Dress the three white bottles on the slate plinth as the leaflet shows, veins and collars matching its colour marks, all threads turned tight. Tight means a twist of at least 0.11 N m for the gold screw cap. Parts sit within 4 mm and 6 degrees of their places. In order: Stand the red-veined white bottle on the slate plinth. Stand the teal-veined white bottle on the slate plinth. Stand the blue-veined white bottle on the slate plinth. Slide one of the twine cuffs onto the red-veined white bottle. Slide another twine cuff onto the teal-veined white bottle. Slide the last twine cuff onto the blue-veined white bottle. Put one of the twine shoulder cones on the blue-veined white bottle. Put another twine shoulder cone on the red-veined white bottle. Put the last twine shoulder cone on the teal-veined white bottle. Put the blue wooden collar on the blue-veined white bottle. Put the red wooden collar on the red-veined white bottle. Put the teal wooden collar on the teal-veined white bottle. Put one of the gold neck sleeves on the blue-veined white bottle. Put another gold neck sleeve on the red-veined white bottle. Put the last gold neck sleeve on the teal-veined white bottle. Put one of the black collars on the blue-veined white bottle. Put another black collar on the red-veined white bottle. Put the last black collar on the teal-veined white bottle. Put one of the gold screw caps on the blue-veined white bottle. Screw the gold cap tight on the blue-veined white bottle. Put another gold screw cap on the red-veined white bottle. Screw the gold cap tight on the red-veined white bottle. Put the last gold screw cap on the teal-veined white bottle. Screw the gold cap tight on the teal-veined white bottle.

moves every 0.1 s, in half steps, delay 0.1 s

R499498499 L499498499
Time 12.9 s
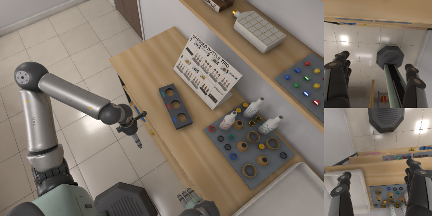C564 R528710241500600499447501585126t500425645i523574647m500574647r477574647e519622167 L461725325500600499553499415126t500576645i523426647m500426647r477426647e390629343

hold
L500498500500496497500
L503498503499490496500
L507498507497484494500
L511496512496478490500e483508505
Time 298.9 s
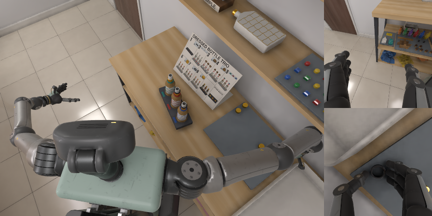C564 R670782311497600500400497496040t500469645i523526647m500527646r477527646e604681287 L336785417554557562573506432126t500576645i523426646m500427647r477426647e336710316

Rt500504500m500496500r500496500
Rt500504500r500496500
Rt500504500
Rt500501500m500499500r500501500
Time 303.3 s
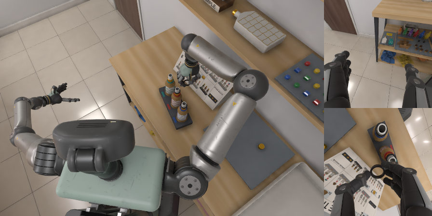C564 R527713395497600499400497496033t500474644i523516646m500524647r477519645e567627329 L336785418554557562573506432126t500576645i523426646m500427647r477426647e336710316

R434450570e390482545
R440466565e386486540
R456496550
R473524535
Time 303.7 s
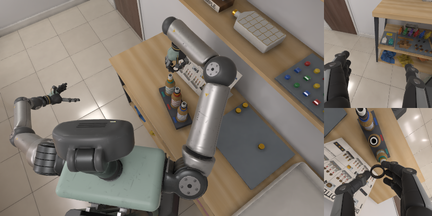C564 R512704410497600500400497496033t500474644i523516646m500524647r477519645e544622338 L336785418554557562573506432126t500576645i523426646m500427647r477426647e336710316

R489540518
R498538504
R502524496
R502508496
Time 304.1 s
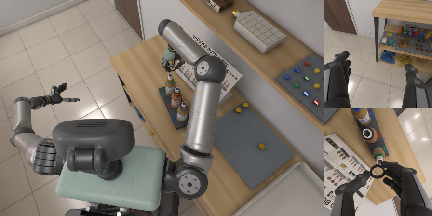C564 R509712414497600500400497497033t500474644i523516646m500524647r477519645e538627342 L336785418554557562573506432126t500576645i523426646m500427647r477426647e336710316

R502500496
hold
hold
hold
R504498496
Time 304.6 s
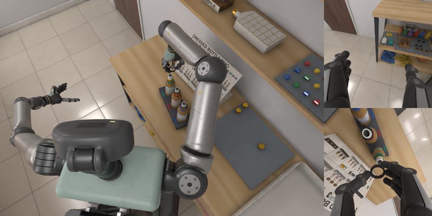C564 R509712414497600500400497496033t500474644i523516646m500524647r477519645e539627342 L336785418554557562573506432126t500576645i523426646m500427647r477426647e336710316

R506500495
hold
hold
hold
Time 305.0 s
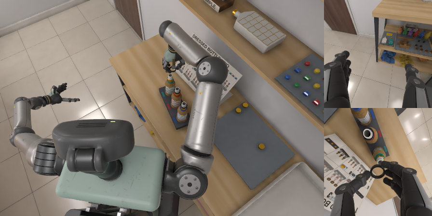C564 R509712414497600500400497496033t500474644i523516646m500524647r477519645e539627342 L336785418554557562573506432126t500576645i523426646m500427647r477426647e336710316

R496518498
R490540498
R489550499
R489548499
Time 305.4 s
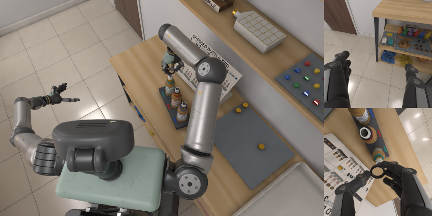C564 R508718414497600500400497497033t500474644i523516646m500524647r477519645e539630343 L336785418554557562573506432126t500576645i523426646m500427647r477426647e336710316

R493536498
R499528496
R502526496
R503526497
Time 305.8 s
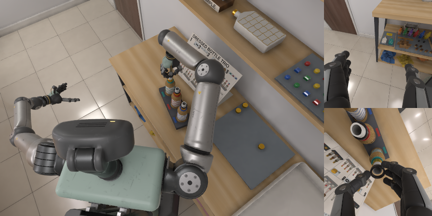C564 R506727414497600500400497497033t500474644i523516646m500524647r477519645e540635346 L336785418554557562573506432126t500576645i523426646m500427647r477426647e336710316

R503526497
R503524497t500504500m500493498
R502518496t500501500m500498499
R502510496t500499500m500501500
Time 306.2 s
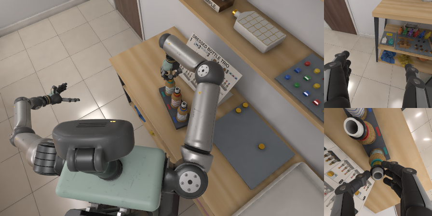C564 R507732414497600500400497496033t500473645i523516646m500524647r477519645e540638347 L336785418554557562573506432126t500576645i523426646m500427647r477426647e336710316

Ri500501500r500501500
Ri500502500m500501500r500502500
R501500499499500501500t500499500m500501500
R501500499t500497500i500504500m500503500r500504500
Rt500494500i500508501m500506500r500508501
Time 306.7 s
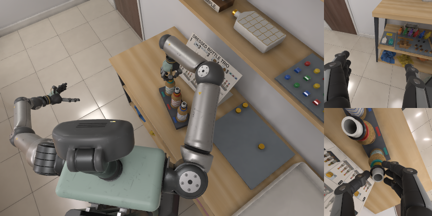C564 R507733414497600500400497497036t500472644i523518646m500526647r477520645e540639347 L336785418554557562573506432126t500576645i523426646m500427647r477426647e336710316

Ri500511501m500505500r500508501
Rt500497500i500510501m500503500r500507501
hold
R500498497
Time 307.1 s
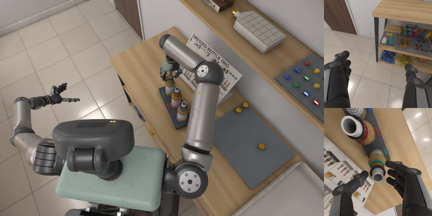C564 R507733414496600499400496496046t500467644i523527646m500531647r477528646e540639347 L336785418554557562573506432126t500576645i523426646m500427647r477426647e336710316

hold
Rr500501500
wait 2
L504496499
L511500509501500504500
L524506527502498509500
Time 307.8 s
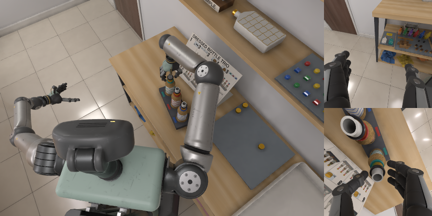C564 R506733414496600500400496497046t500467644i523530647m500531647r477530646e540639347 L336785418554557562573506432126t500576645i523426646m500427647r477426647e336710316

L541508549505494512500
R503498497 L555504571509490513500e525526513
L566492592512484516500e530530516
L573476603515478516500e539536516
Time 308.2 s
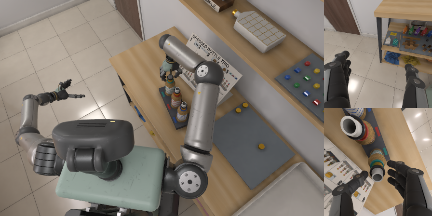C564 R506733414496600499400496496046t500467644i523530647m500531647r477530646e540639347 L344787429547558566574514435126t500576645i523426646m500427647r477426647e339715317

L583454608518470511500e546540518
L587430607521462505500e551540518
L585408598523456498500e554540519
L579394580522452488500e557540519
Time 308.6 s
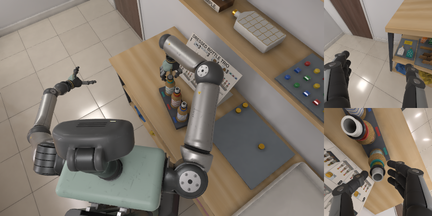C564 R506733414497600499400497497046t500467644i523530647m500531647r477530646e540639347 L360778453527552581585527454126t500576645i523426646m500427647r477426647e348722321

L569388556518452481500e559536517
L559390536516454475500e556530517
L547402517514458474500e550526514
L538418504511464474500e545522511
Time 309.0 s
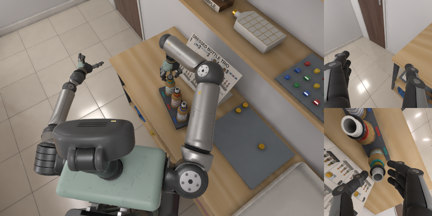C564 R507733414496600499400496497046t500467644i523530647m500531647r477530646e540639347 L374755467502539592598519489126t500576645i523426646m500427647r477426647e359730324

L527440494508474476500e535514509
L519460494505484482500e524508508
L509478495502490490500
hold
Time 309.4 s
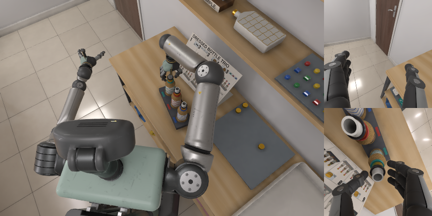C564 R506733414496600500400496496046t500467644i523530647m500531647r477530646e540639347 L380742467490535593599501510126t500576645i523426646m500427647r477426647e366733325

hold
hold
hold
R502470496
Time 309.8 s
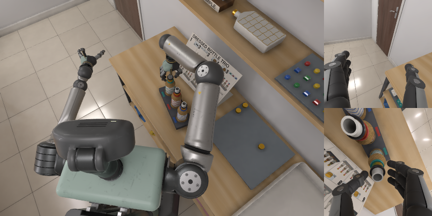C564 R506733414496600499400496496046t500467644i523530647m500531647r477530646e540639347 L381741467488535593599500512126t500576645i523426646m500427647r477426647e367734325

R503440495t500501500m500499500
R511422488500498500500e497454481
R521424476500496500500
R542442457500494500500 L503496497
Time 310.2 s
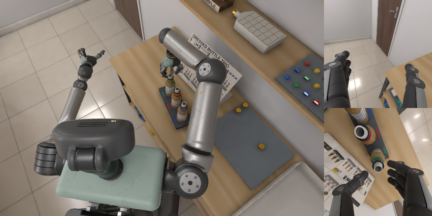C564 R508721413497600500400497495045t500468645i523530647m500530647r477530646e540633345 L380741467488534593599500512126t500576645i523426646m500427647r477426647e367734325

R560476438500492500500
R579504424500492500500
R588524416499490501500
R591538413499490501500e595508442
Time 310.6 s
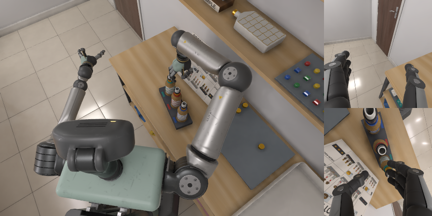C564 R522717400497600500401497489044t500468645i523530647m500530647r477530646e556626335 L381741467489534593599500512126t500576645i523426646m500427647r477426647e367734325

R587544417500490500500e588518443
R587548417500488500500e591538443
R588550421500488500500e584544441
R591552424499488499500
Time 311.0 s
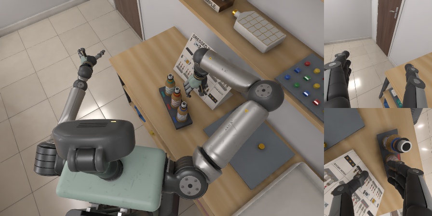C564 R542727382496600501402497481044t500468645i523530647m500530647r477530646e578630321 L381741467488534593599500512126t500576645i523426646m500427647r477426647e367733325

R589550423499488499500e568546432
R589548426500488500500e565558429
R592550426500486500500e558554424
R592548429501484499500e547550423
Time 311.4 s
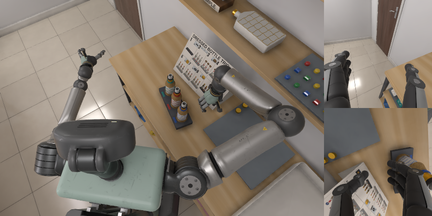C564 R563738367497600500404497472044t500468645i523530647m500530647r477530646e594641305 L381741467488534593599500512126t500576645i523426646m500427647r477426647e367734326

R592548429500484497500e543556419
R593546430500484497500e534560421
R597546432499482499500e529558418
R597542432499480499500e520558423
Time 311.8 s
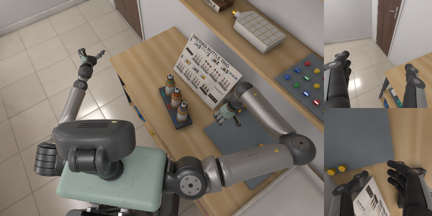C564 R584749352497600500409497459044t500468645i523530647m500530647r477530646e605654286 L381741467488534593599500512126t500576645i523426646m500427647r477426647e367733326

R599540433500480497500e513552427
R600536435500478497500e508540437
R603532438500474497500
R608530438500468497500
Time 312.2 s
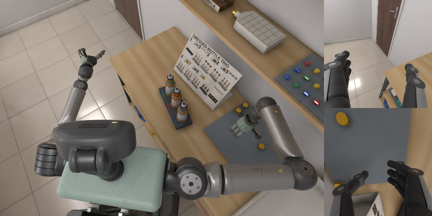C564 R606758338497600500416497445044t500468645i523530647m500530647r477530646e608665269 L381741467488534593599500512126t500576645i523426646m500427647r477426647e367734326

R608528441502464496500
R605522446502458496500
R601516450499450496500
R583514461499442496500
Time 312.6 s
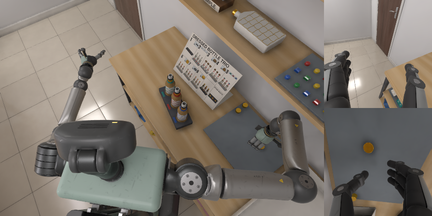C564 R630764326498600500436499423044t500468645i523530647m500530647r477530646e607670260 L381741467488534593599500512126t500576645i523426646m500427647r477426647e367734326

R558516478502440496500
R530522489502458496500
R509526495500478497500
R499516499499490499500
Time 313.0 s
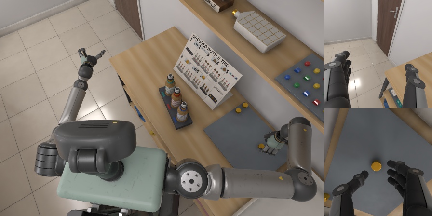C564 R642769322500600500467500406044t500468645i523530647m500530647r477530646e607670261 L381741467488534593599500512126t500576645i523426646m500427647r477426647e367734326

hold
hold
hold
hold
hold
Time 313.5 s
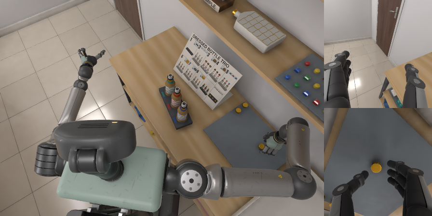C564 R642770322500600500470500405044t500468645i523530647m500530647r477530646e608670262 L381741467488534593599500512126t500576645i523426646m500427647r477426647e367734326

R494498500
R493498501
hold
hold
R499498499
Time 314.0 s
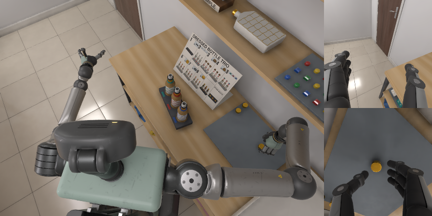C564 R641771322500600500470500405044t500468645i523530647m500530647r477530646e608670262 L381741467488534593599500512126t500576645i523426646m500427647r477426647e367734326

R500510503
R500524508
R500534506501500499500
R499534501t500501500i500498500m500498500r500499500
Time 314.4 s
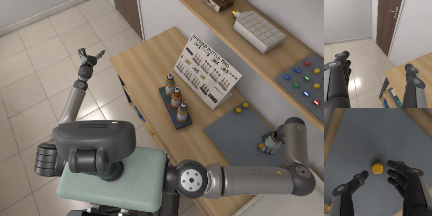C564 R641774323500600500470500405044t500468645i523530647m500530647r477530646e608669265 L381741467488534593599500512126t500576645i523426646m500427647r477426647e367734326

R497528497t500505500i500495500m500494500r500495500
R497518497t500508500i500491500m500491500r500492500
R499508499t500511500i500493500m500494500r500489500
Rt500504500i500495500m500494500r500495500
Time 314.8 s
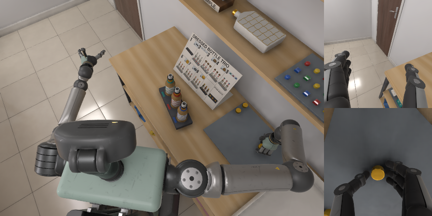C564 R641781323500600500469500405034t500473645i523524647m500524647r477525646e608670268 L381741467488534593599500512126t500576645i523426646m500427647r477426647e367734326

Rt500504500i500495500m500496500r500495500
Rt500503499i500498499m500496499r500500499
R499494499t500511496i500495498m500492497r500496498 L500500494500504500500t500498500i500502500m500501500r500502500
R499472499t500519493i500492497m500488496r500492497 L515502478501516499500t500495500i500506500m500505500r500506500
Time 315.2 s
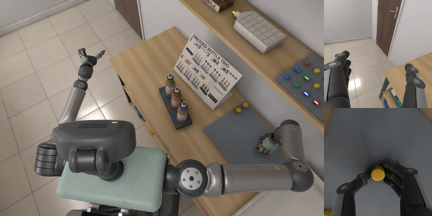C564 R641781323500600500469500405029t500476645i523520646m500522647r477520646e608670268 L381741467489534593599500512126t500576645i523426646m500427647r477426647e367734326

R496448498500498500500t500519493i500492498m500487496 L533504459503530500500t500492500i500509500m500508500r500509500
R492442500500480500500i500493498m500484495r500493498 L549508438503538500500t500490500i500510500m500510500r500510500
R489448502500458500500i500495499m500480494r500495499 L561510424503542497500t500490500i500510500m500510500r500510500e461502447
R475462511500444500500t500512496m500478493r500497500 L568510417503540497500t500492500i500510500m500510500r500510500e463500447
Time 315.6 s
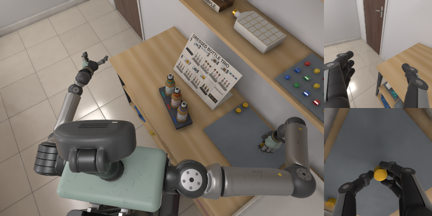C564 R640771324500600501480501402026t500483643i523511644m500526648r477512643e608669264 L391742457510533594599500490112t500566646i523437647m500436647r477436647e362735318

R459476518499436499500t500510497i500499500m500481495 L570510416501534499500t500493500i500511500m500510500r500511500e470502449
R439480525499434499500t500508498i500501501m500483496r500501501 L570512419501530499500t500494499i500511500m500510499r500511500e479504452
R422476530500434500500t500507498i500502501m500484496r500502501 L570512419501526499500t500494499i500511500m500510499r500511500e483504454
R406466536500438500500t500505499i500503501m500486496r500503501 L568510417501524499500t500493500i500505500m500509500r500504500
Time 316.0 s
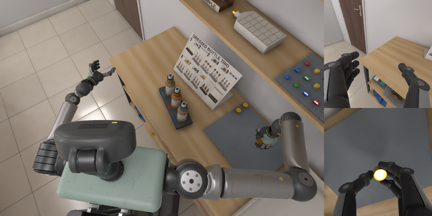C564 R630765328501600501528500404026t500482644i523510644m500526648r477511644e607669261 L407745439533531589594499465092t500558646i523449647m500448647r477449647e356736306

R394458541500442500500t500503499i500504501r500504501 L567510416501524499500t500492500i500505500m500504500r500504500
R390452542500446500500t500502499i500504501m500488497r500504501 L567510416501522499500t500491500m500504500r500504500
R393448539500452500500t500502499 L567512419501520499500t500501500i500501500m500501500r500501500
R399446537499458501500t500504499m500487497 L567510422501518499500t500497500i500504500m500505500r500504500
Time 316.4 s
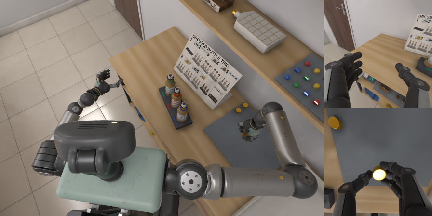C564 R608756336502600501566500425027t500479644i523514645m500524648r477514645e608668264 L423747421547530583587499450078t500551645i523455647m500455647r477454647e354737296

R405446534499462501500t500507498i500499500m500487496r500499500e499468549 L562508426501518499500t500500499i500501500m500501500r500501500e504502480
R403442536499464501500t500510497m500486496r500498500e495454555 L564510424500518500500t500495500e499502472
R402434537500464500500m500487496e491442562 L568510420501518499500t500495500i500501500m500501500r500501500e503504468
R397434535500462500500e486440566 L571510418501518499500t500499500i500499500m500499500r500500499
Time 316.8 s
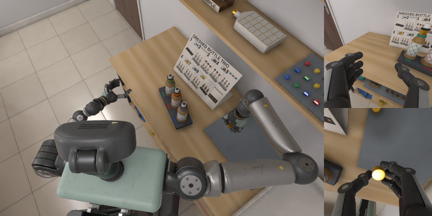C564 R587744344502600501585499447027t500479645i523514645m500523647r477514645e607661273 L438749405558530576580499440075t500549645i523456647m500457647r477456647e354738288

R397432535500462500500t500509498m500488497e481436568 L571510418501518499500t500497500
R400432533499464501500t500507498m500489497r500501500e473434569 L571510420501518499500t500495500i500502500m500502500r500502500
R402430534499466501500t500506498i500501500e463426570 L574512421501520499500t500500499i500500499m500499500r500500501
R400428535499464501500t500505499m500490497r500502501e454412565 L575512422501520499500t500499500i500499500
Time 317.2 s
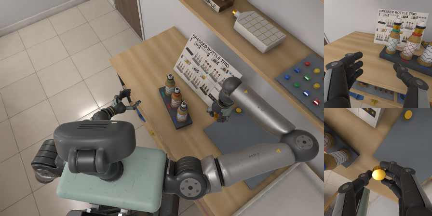C564 R565730351502600501596498473027t500479645i523513645m500524648r477514645e603647288 L454752387568529568571499429071t500546645i523457647m500457647r477457646e356740280

R400428535500462500500t500504499i500502501e445418565 L575510422501520499500i500499500m500499500r500499500
R400430533500462500500e437418559 L577510424501520499500
R400432533499458501500r500501500e430420554 L581512425500520500500
R406440533500456500500t500504499e431436551 L582512432500522500500
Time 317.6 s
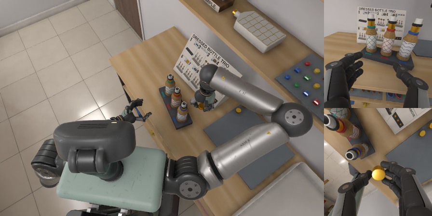C564 R544715359503600501600497501027t500478645i523515646m500523648r477515646e591629302 L472754370577528557560500420072t500546645i523456647m500456647r477456647e361743276

R409450533500452500500i500501500m500491498r500501500e432452550 L586514437501524499500
R423474528500450500500e444470545 L588516451501526499500
R439500519500448500500t500504499e457486539 L588514464501530499500
R465522509500460500500 L572510484501524499500
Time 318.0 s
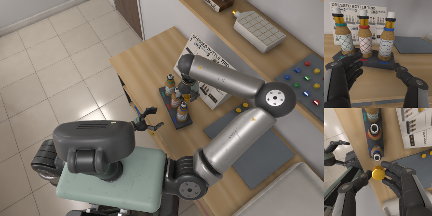C564 R525707365503600502593497537028t500478645i523516646m500523648r477516646e576617312 L491758358586527543544500410072t500546645i523456647m500456647r477456647e370747277

R487534504500476500500 L551508500500514500500
R499526499500490500500 L528504504500506500500
R499510496
R499500496501500501500 L500498497500502500500
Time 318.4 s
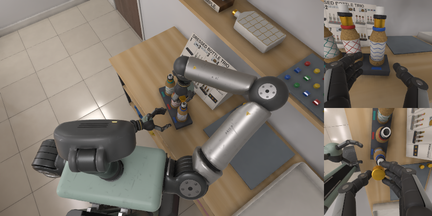C564 R522712367503600501585497552028t500478645i523516646m500523648r477516646e573619317 L501760358590526534536500407072t500546645i523456647m500456647r477456647e377750286

hold
hold
hold
hold
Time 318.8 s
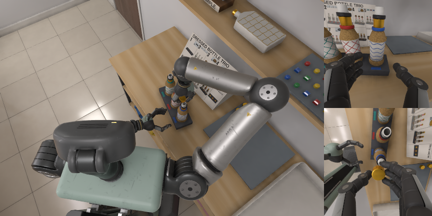C564 R522713366502600502585497552028t500478645i523516646m500523648r477516646e574619317 L501759358590526534535500406072t500546645i523456647m500456647r477456647e377750286

L497498500
R502498496 L496500498
L496500498
hold
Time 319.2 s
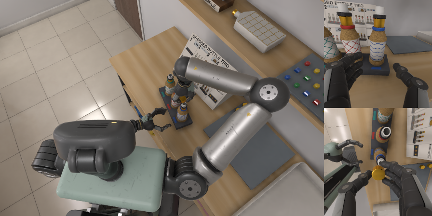C564 R523713366502600502585497552028t500478645i523516646m500523648r477516646e574619317 L501760358590526534535500406072t500546645i523456647m500456647r477456647e377750286

hold
R503518503 L536500516
R507538507501500501500 L570504531
R509548510500500503500 L577506533500498500500
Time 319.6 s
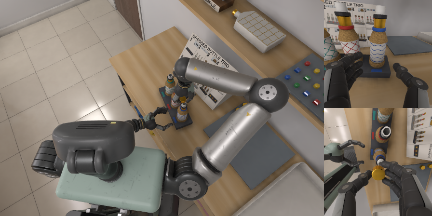C564 R523715367502600502585497552028t500478645i523516646m500523648r477516646e574620317 L506760360591526534535500406072t500546645i523456647m500456647r477456647e380750288

R508544509501500504500 L567508524
R503534503 L554508519500500500500
R499528496 L546506515t500499500i500502500m500502500r500502500
R496526496 L532504509t500495500i500505500m500505500r500505500
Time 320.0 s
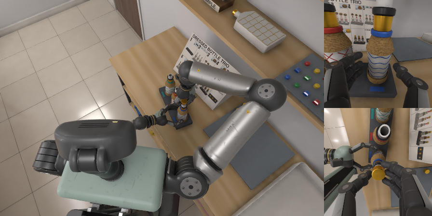C564 R525724369500600502585499552028t500478645i523516646m500523648r477516646e576625320 L520762366590526534535500406072t500546645i523456647m500456647r477456647e394753294

R497524497 L519502507t500492500i500509500m500509500r500509500
R499514499 L508500503t500489500i500511500m500511500r500511500
Lt500496500i500502500m500501500r500502500
Lt500494499i500503500m500503500r500503500
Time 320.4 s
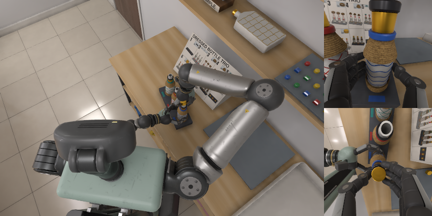C564 R524728369500600503585499552027t500478645i523516646m500522647r477516646e576628321 L524763368590526534535500406056t500538645i523465647m500465647r477465647e399753297

Lt500487497i500505499m500506499r500505499
Lt500479495i500510498m500511498r500510498
Lt500479495i500510498m500511498r500510498
R497500497500524500500e493498504 Lt500477494i500512498m500513498r500512498
R497500497500564500500
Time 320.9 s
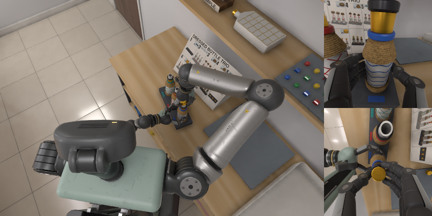C564 R524728369500600503585499552027t500478645i523516646m500522647r477516646e576628321 L524763368590526534535500406052t500536645i523467646m500466646r477467646e399753297

R496500498500594500500
R497502500500604500500
R499502499499604501500e497512511
R499500499499604501500
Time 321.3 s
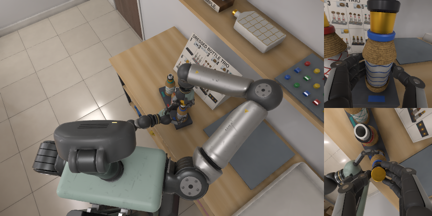C564 R524729369502600503600498494027t500478645i523516646m500522647r477516646e576630323 L524763368590526534535500406052t500536644i523467646m500466646r477467646e399753297

R499500499500604500500
R497500500500602500500
R497500500500604500500e495510510
R497500500499604501500
